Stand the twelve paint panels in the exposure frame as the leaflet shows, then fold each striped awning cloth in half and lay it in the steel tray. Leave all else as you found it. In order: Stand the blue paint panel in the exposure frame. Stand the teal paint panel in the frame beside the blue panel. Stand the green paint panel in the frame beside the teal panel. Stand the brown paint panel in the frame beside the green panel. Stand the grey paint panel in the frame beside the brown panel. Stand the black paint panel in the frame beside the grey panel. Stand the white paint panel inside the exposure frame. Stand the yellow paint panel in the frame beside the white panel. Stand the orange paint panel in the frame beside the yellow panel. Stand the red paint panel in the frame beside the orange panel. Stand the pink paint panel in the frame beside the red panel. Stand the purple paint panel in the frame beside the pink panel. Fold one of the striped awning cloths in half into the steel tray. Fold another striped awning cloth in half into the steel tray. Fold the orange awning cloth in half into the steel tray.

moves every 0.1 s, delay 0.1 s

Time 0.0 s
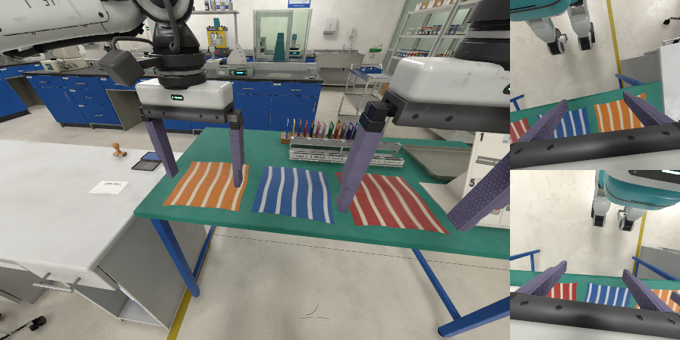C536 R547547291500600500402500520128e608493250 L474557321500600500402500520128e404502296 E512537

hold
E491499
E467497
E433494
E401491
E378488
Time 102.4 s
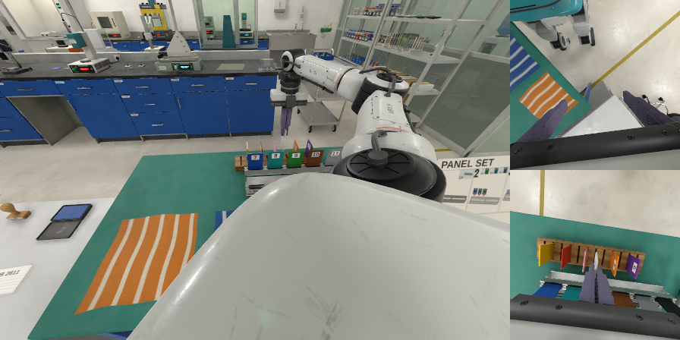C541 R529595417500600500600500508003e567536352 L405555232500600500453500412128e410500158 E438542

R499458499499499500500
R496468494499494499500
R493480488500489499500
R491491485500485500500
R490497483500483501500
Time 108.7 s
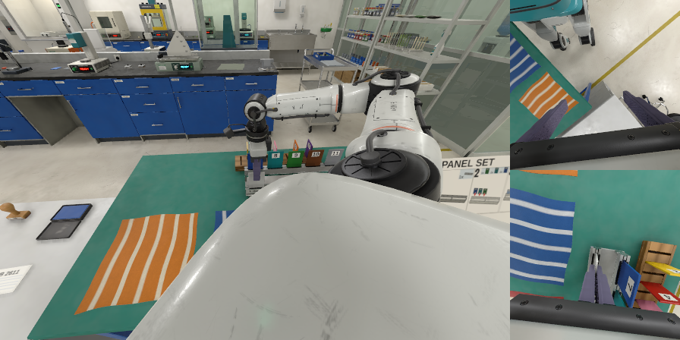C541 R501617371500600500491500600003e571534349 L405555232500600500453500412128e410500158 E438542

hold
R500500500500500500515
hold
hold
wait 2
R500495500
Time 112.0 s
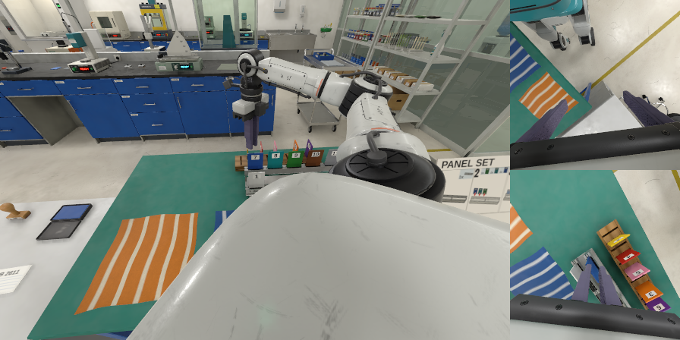C541 R496594391500600499563501578018e561538354 L405555232500600500453500412128e410500158 E438542

R496500517500517500500
R496500517501518500500
R496500517501518500500
R496500517500518500500
R496500517500518500500
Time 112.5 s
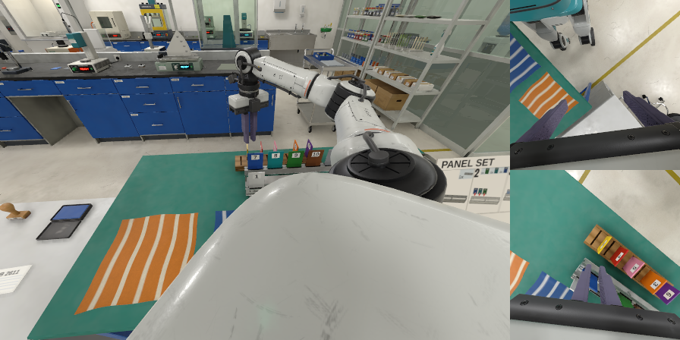C541 R494594401499600500585501552018e553541357 L405555232500600500453500412128e410500158 E438542

R496500518501518499500
R496500517501518499500e485499503
R497502516500517500500
R497509515501515500500
R497517512501513500500
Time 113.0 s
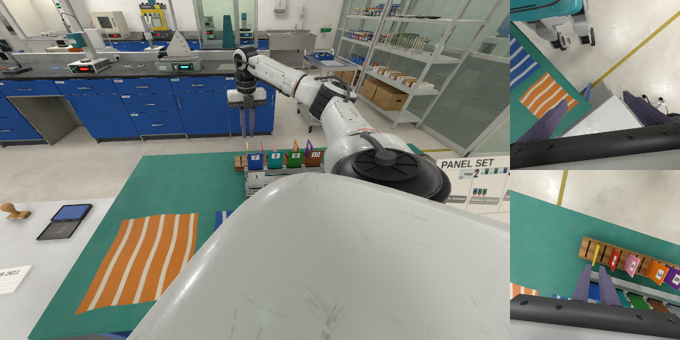C541 R492595410500600499598500520018e544542359 L405555232500600500453500412128e410500158 E438542

R498522507
R500523503500502500500
R500521500
R500519500
R500518500
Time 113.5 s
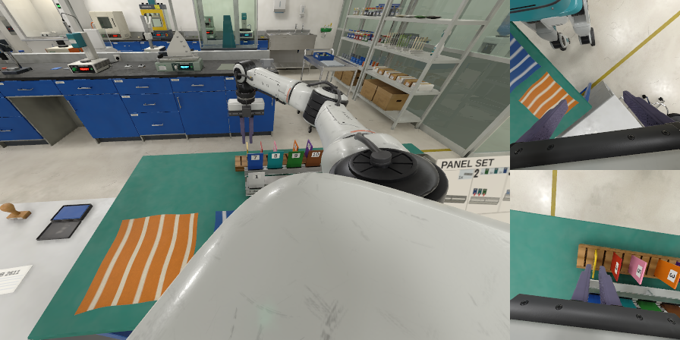C541 R491606413500600500600500508018e542545359 L405555232500600500453500412128e410500158 E438542

R500519500
R500519500
R500517500
R500510500
hold
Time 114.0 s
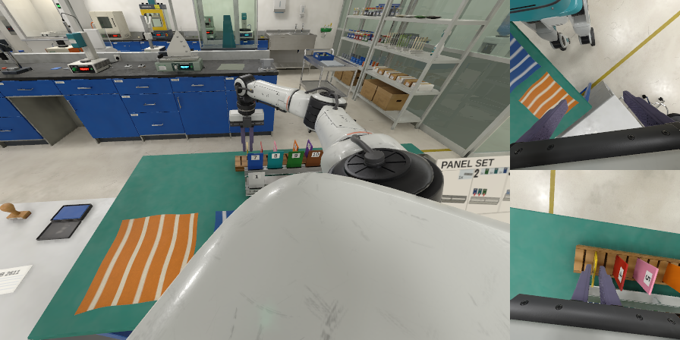C541 R491616414500600500600500508018e542547358 L405555232500600500453500412128e410500158 E438542

hold
hold
R500500500500500500482
hold
hold
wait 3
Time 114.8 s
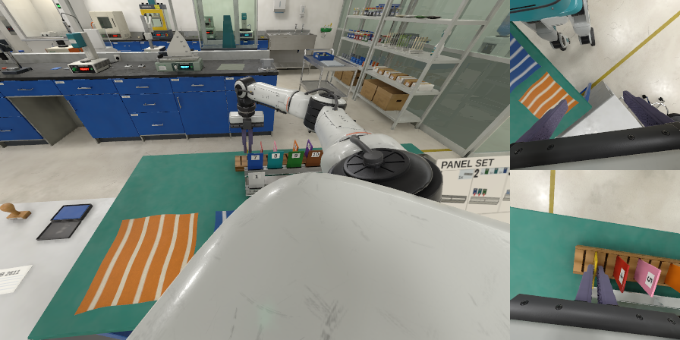C541 R491617413500600500600500508004e542548358 L405555232500600500453500412128e410500158 E438542

hold
hold
R500488500
R500475500
R500464500
R500458500
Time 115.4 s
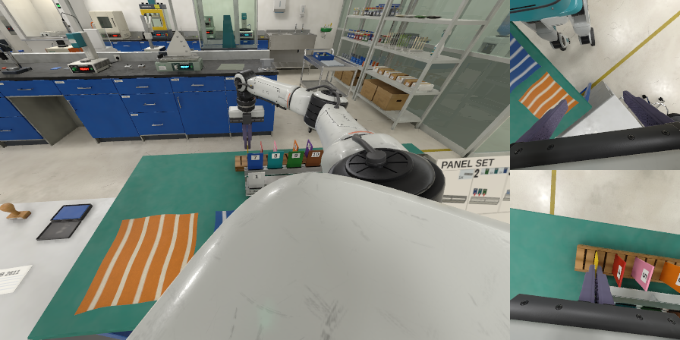C541 R491610413500600500600500508003e542546358 L405555232500600500453500412128e410500158 E438542

R500455500
R500455500
R500456500
R500458499
R503468495501495500500
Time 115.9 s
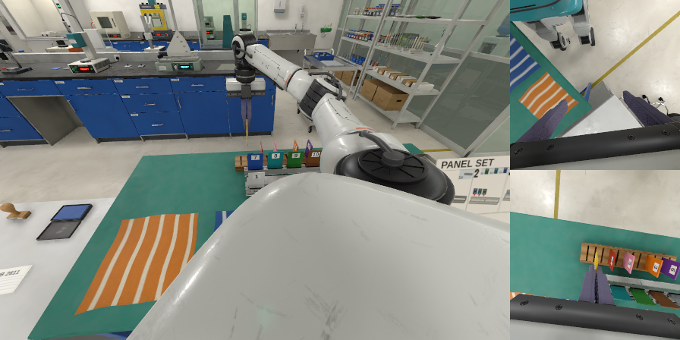C541 R491585413500600500600500508003e539540359 L405555232500600500453500412128e410500158 E438542

R507479490501489500500
R511490486500485500500
R512497484499483500500
R512501484499482500500
R511500484499482500500
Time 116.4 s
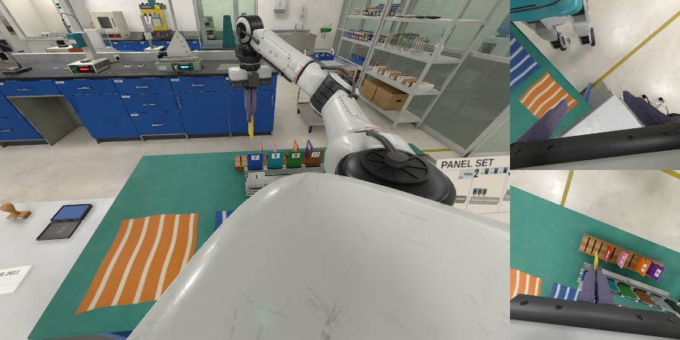C541 R496577407500600501595500532003e545538359 L405555232500600500453500412128e410500158 E438542

R511500483500482500500
R511500483500482500500
R512500483499482500500
R512500484499482500500
R512500484499482500500
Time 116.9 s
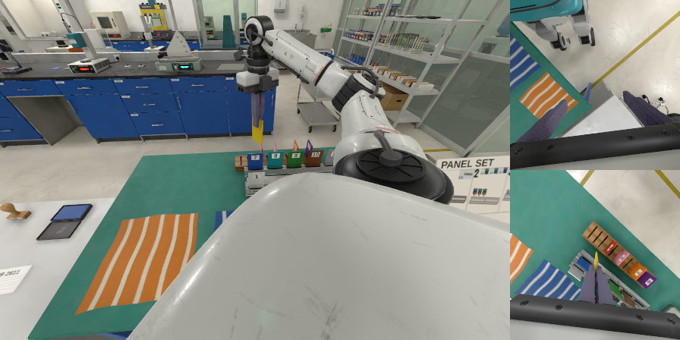C541 R502577398500600501578500563003e557537356 L405555232500600500453500412128e410500158 E438542

R512499484500482500500
R512499484500483500500
R512500483499483500500
R511500484499482500500
R511500484500482500500
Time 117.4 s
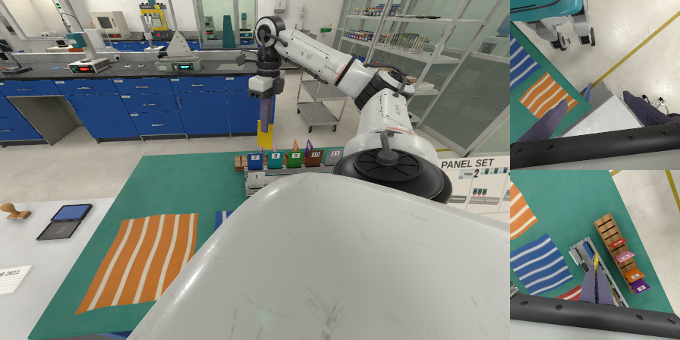C541 R509577389500600500552500585003e568535351 L405555232500600500453500412128e410500158 E438542

R512500484500482500500e515499492
R512500484499482500500
R512499484499483500500
R512500483500483499500
R512500483500482500500
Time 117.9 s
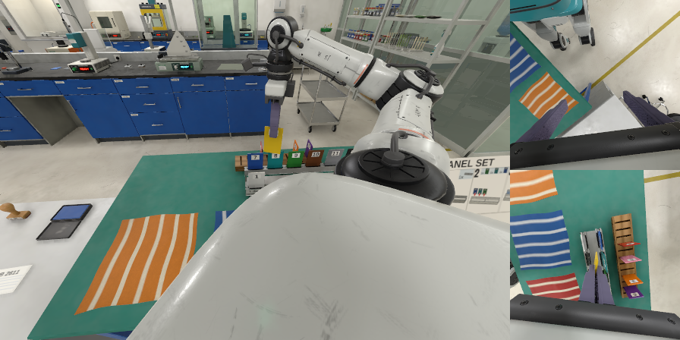C541 R515577380499600500520500598003e577533345 L405555232500600500453500412128e410500158 E438542

R511501484500482500500
R509509487499485500500
R508519490499489500500
R504531494500494500500
R501540498500498500500
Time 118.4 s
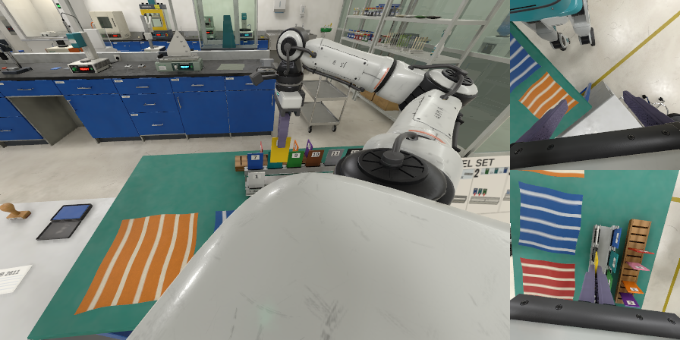C541 R520583373500600500493500600003e585531339 L405555232500600500453500412128e410500158 E438542

R500544500
R500542501e501501499
R500534500
R500524500
R501512500
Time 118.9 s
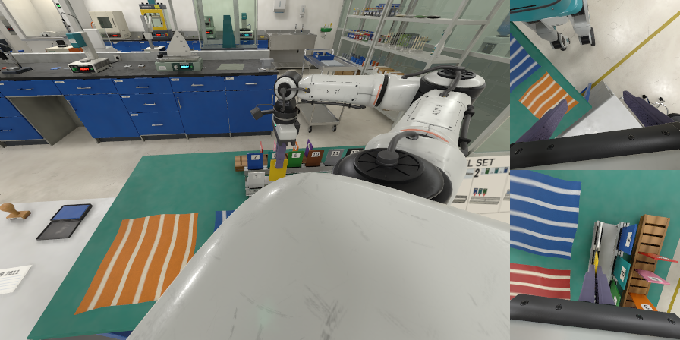C541 R520605372500600499492500600003e586531337 L405555232500600500453500412128e410500158 E438542

R500503500
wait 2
R500501500
R500503500
R500505500
R500505500
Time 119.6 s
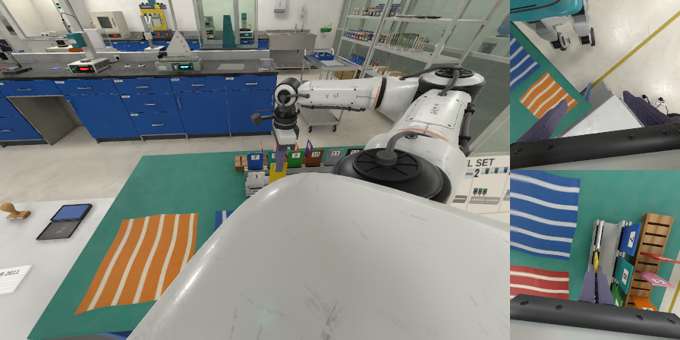C541 R520608373500600500492500600003e586530337 L405555232500600500453500412128e410500158 E438542

R500505500
R500506500
R500506500
R500505500
R499505500
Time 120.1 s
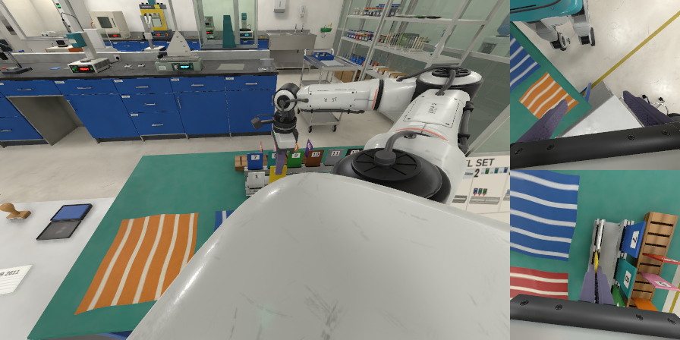C541 R520611373500600500492500600003e586530338 L405555232500600500453500412128e410500158 E438542

R500505500
R500505500
R500506500
R500506500
R500505500
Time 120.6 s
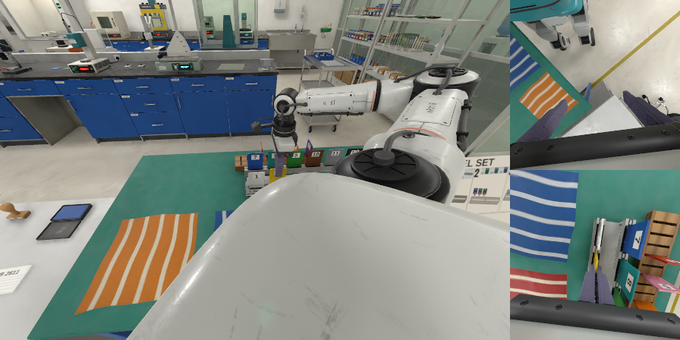C541 R520614373500600500492500600003e585530338 L405555232500600500453500412128e410500158 E438542

R500505500
R500505500
R500505500
R500505500
R499505500
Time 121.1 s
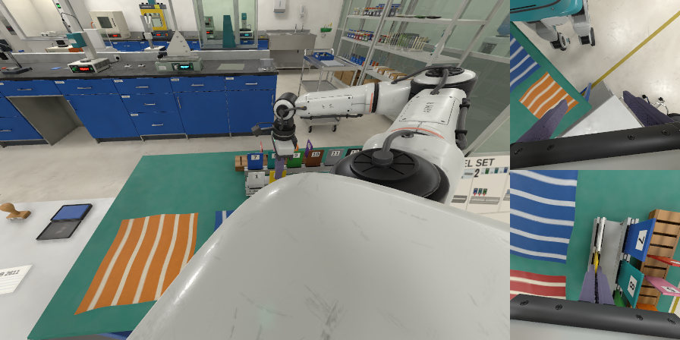C541 R520617373500600500492500600003e585530339 L405555232500600500453500412128e410500158 E438542

hold
R500500500500500500500
hold
hold
hold
hold
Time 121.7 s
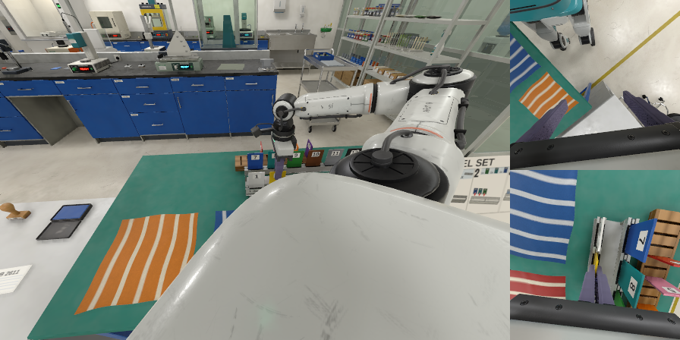C541 R520617373500600500492500600003e585530339 L405555232500600500453500412128e410500158 E438542

hold
R500500500500500500515
hold
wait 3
R500494500
R500485500
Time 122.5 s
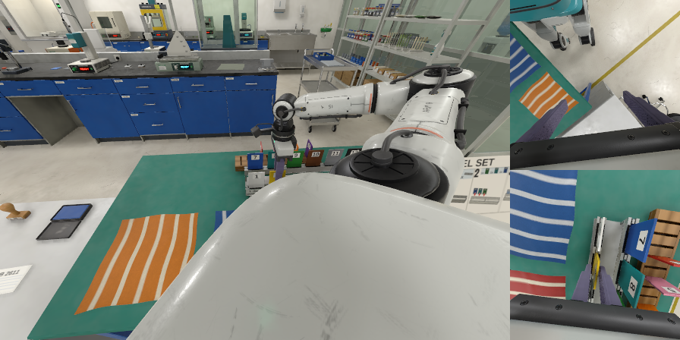C541 R520617373500600500492500600018e585530339 L405555232500600500453500412128e410500158 E438542

R500476500
R500470500
R500468500500499500500
R500468500
R500472500
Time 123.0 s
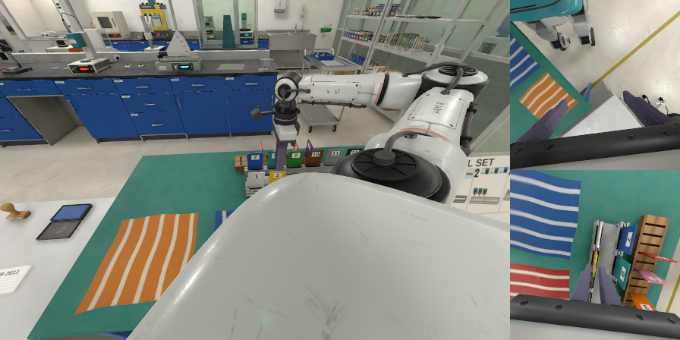C541 R520602373500600500491500600018e586529337 L405555232500600500453500412128e410500158 E438542

R500479500
R500488500
hold
hold
hold
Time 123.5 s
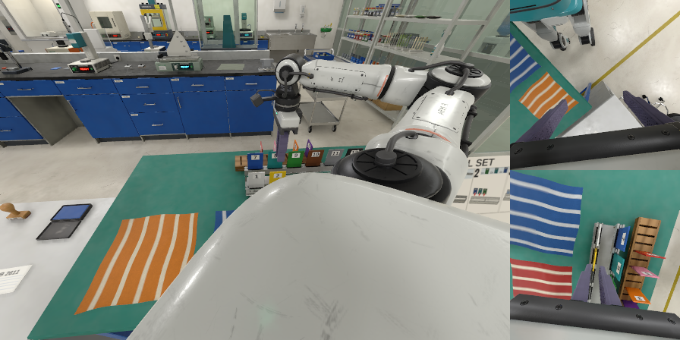C541 R520594373500600500491500600018e587529337 L405555232500600500453500412128e410500158 E438542

hold
hold
R502500504500505500500
R505500510500510500500e501503500
R508500515500514500500
